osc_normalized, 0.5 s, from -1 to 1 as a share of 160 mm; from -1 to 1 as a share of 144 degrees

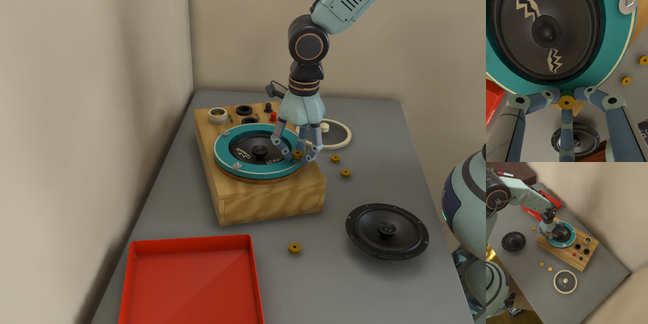R 437 95 133, 0 0 -100, -88 -47 0, 24, tips 0 -20 147, 18 10 147, -18 10 147. Base. Camera 318 918 688, 23 -78 -58, -96 -28 1

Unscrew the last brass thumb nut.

[-0.001, 0.000, 0.001, 0.000, 0.000, 0.392, 0.94, 0.000, 0.052, -0.021, -0.063, -0.036, -0.031, 0.064, -0.029, -0.030, 0.000, 0.000, 0.000]
